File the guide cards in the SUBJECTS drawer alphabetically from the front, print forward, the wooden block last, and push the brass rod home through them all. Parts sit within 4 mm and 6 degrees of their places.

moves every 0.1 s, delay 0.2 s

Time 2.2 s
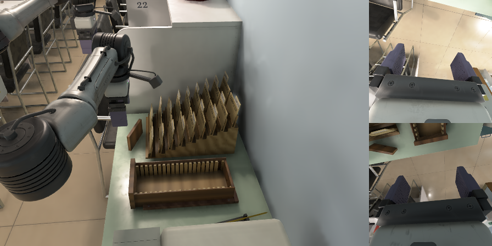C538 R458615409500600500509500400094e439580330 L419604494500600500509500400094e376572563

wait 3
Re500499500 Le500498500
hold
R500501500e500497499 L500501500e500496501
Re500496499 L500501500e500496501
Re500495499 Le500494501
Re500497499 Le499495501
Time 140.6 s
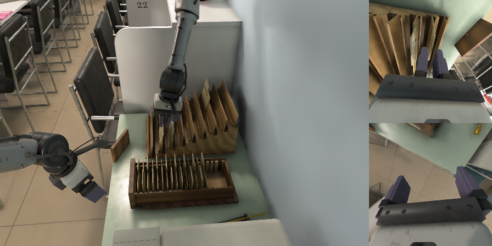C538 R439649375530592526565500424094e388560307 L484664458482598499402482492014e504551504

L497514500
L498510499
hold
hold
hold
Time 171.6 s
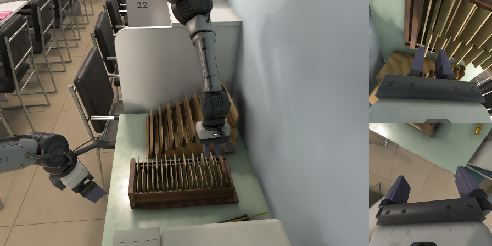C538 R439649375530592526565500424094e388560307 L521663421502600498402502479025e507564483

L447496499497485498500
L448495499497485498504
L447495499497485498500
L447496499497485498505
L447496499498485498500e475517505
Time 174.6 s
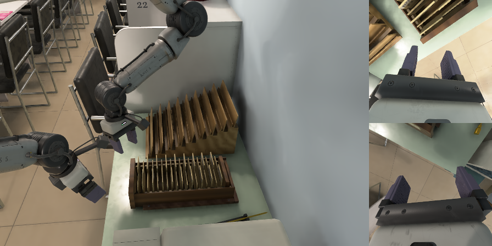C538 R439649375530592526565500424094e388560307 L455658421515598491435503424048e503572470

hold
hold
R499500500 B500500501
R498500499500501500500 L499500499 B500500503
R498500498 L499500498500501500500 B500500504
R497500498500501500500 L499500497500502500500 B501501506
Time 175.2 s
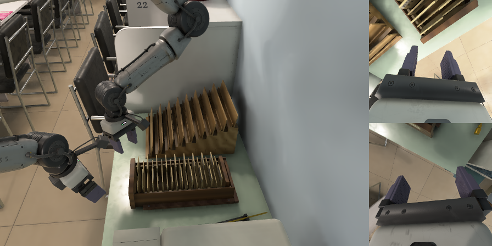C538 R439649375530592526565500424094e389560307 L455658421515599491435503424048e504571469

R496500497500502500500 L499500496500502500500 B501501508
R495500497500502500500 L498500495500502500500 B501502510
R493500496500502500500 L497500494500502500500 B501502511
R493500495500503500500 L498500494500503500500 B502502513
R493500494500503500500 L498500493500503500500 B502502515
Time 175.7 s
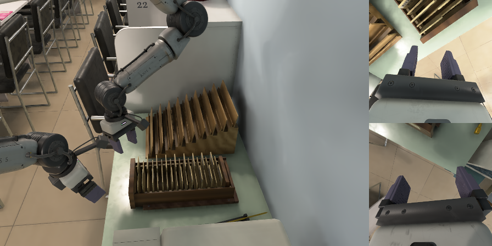C538 R439649376530592526565500424094e389561306 L454658421515599491435503424048e503572470

R492500494500503500500 L497500492500503500500 B502502516
R490500495500504500500 L496500492500503500500 B502502517
R490500493500504500500 L496500490500504500500 B502503519
R489500493500504500500 L496500491500504500500 B503503520
R490500493500504500500 L497500491500504500500 B503503521
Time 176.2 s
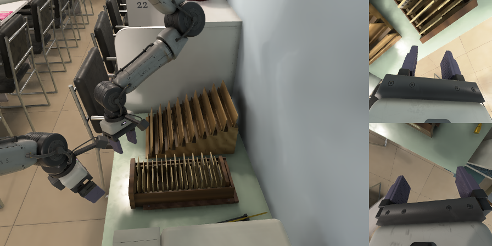C538 R438649375530592525564500424094e391562304 L455658421515599491435503424048e501573473

R488500491500505500500 L496500488500505500500 B503503522
R487501493500505500500e486501495 L495500491500505500500e500502487 B503503523
R487500492500505500500 L495500490500505500500e500502486 B503503523
R489500492500505500500 L495500489500505500500 B504503524
R487500492500505500500 L495500489500505500500 B504503524
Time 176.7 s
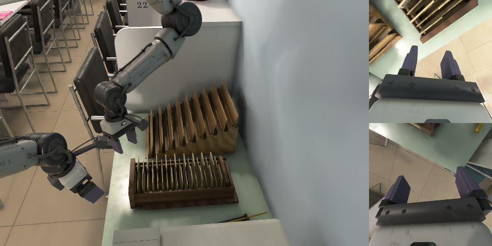C538 R438649375530592525564500423094e394563301 L455658421515599491435503424048e499574477

R487500492500505500500 L495500489500505500500 B503503524
R486500493500505500500 L495500490500505500500 B503503525
R486500492500505500500 L494500489500505500500 B504503525
R487500492500505500500 L495500489500505500500 B504503525
R488500492500505500500 L495500489500505500500 B504502524
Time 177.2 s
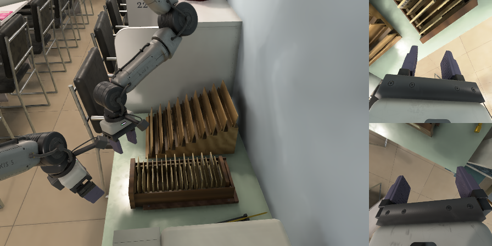C538 R438649375530592525564500423094e398564299 L455658421515599492434503425048e496576480

R487500493500505500500 L494500490500505500500 B504502524
R487500492500504500500 L495500489500505500500e501501488 B503503523
R488501494500504500500 L496500492500504500500e502500488 B503503523
R489500494500504500500 L496500492500504500500 B504502522
R489500493500505500500 L496500491500504500500 B504502521
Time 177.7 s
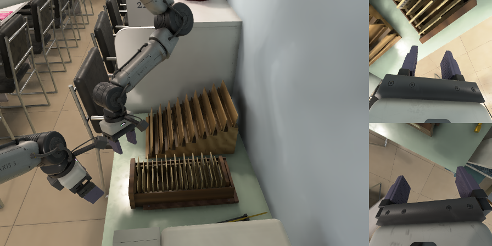C538 R438649375530592525564500423094e403564297 L455658421515599492434503425048e493577483

R489500494500504500500 L496499491500504500500 B503502520
R490500496500504500500 L496500494500504500500 B503501519
R491500494500504500500 L496500493500504500500 B503501517
R492500494500503500500 L497500492500503500500 B503502515
R492500497500503500500 L497500495500503500500 B502502514
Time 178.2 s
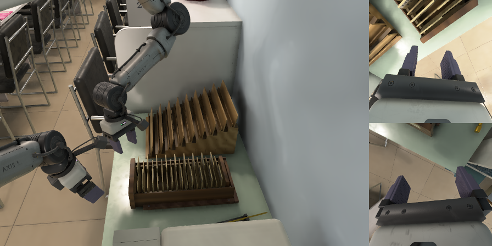C538 R438649375530592525564500423094e407565295 L455658421515599492434503425048e490578486

R493500497 L497500495500503500500 B502501513
R494500497500502500500 L497500495 B502500512
R495500497500502500500e498499499 L499500495500502500500 B502500510
R496500498500502500500 L499500498 B501501508
R497500498 L499500498500501500500 B501501506
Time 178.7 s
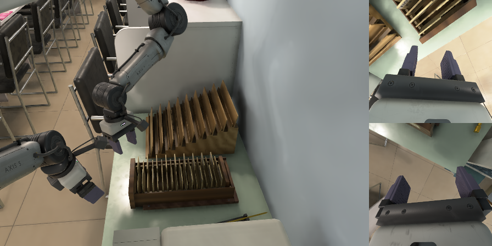C538 R438649375530592525564500423094e410565294 L455658421515599492435504425048e488579487

B501500504
R499500499 L499500498
hold
hold
hold
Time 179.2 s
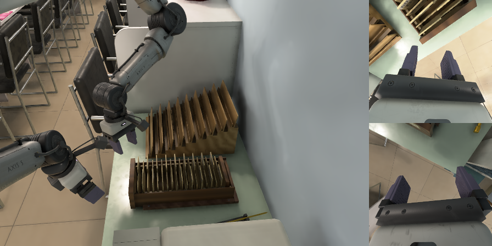C538 R438649375530592525564500423094e412564294 L455658421515599492435504424048e487579488

hold
R500500500
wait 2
R507502499499501501460
R516506498499503502460
R531511496498506503460
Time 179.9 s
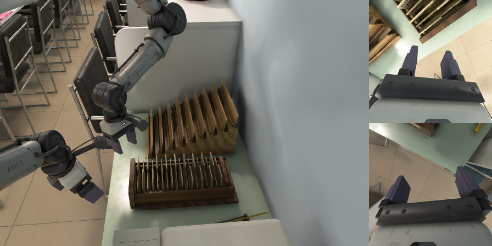C538 R438649375530592525564500423094e412564294 L455658421515599492435504424048e487579488

R542515493497509504460
R550517492496510505460e534501516
R552518492496510505460e537500519
R553518492496511505460e535501521
R552518492496511505467e533502524
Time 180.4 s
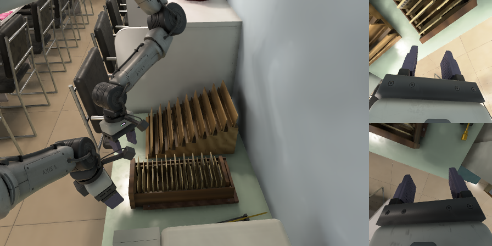C538 R455655372526595518555501416064e423565299 L455658421515599492435504424048e487579488

R553518492496511505500e533502527
R553518492496510505500
R551520492496510505500
R547523492496510505500
R534531494497507504500
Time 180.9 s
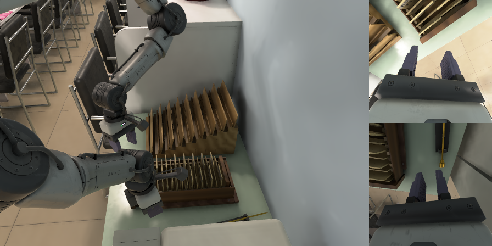C538 R484666367520598507537499407022e441566312 L455658421515599492435504424048e487579488

R519538496498504502500
R506534497
R500523498
R500511498
hold
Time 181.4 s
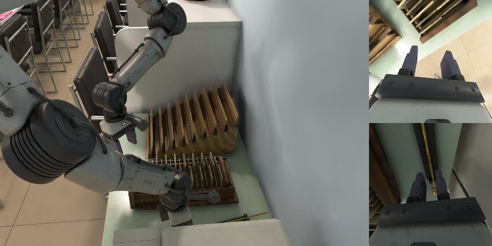C538 R499682364514599501527497404022e449574333 L455658421515599492435504424048e487579488

R499501500
hold
hold
hold
R500507500500500500497
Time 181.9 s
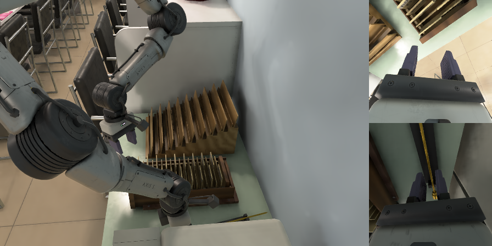C538 R499685364514599501527497404022e448576336 L455658421515599492435504424048e487579488

R500515499500500500494
R499519500
R499517500
R500510499
hold
